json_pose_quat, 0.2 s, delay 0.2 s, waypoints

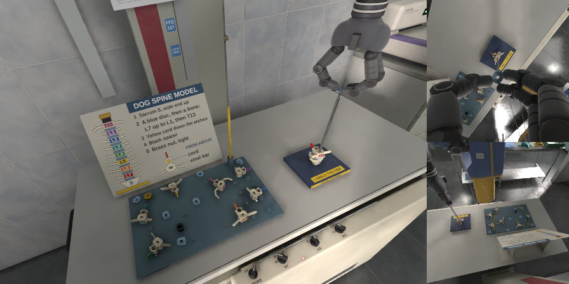R 585 -329 309, 0 -1 -100, -91 -41 1, 11, tips 0 -21 159, 15 18 161, -15 8 160. Base. Camera 264 183 616, 69 -27 -67, -44 -89 -9
{"arm": {"position": [0.585, -0.329, 0.309], "rotation": [0.004, 0.839, -0.544, 0.000], "gripper": 0.011, "thumb": [0.000, -0.021, 0.159], "index": [0.015, 0.018, 0.161], "middle": [-0.015, 0.008, 0.160]}, "base": [0.000, 0.000, 0.000]}

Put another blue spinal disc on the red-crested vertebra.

{"arm": {"position": [0.585, -0.329, 0.293], "rotation": [0.003, 0.835, -0.550, -0.003], "gripper": 0.000, "thumb": [0.000, -0.016, 0.156], "index": [0.015, 0.013, 0.158]}}
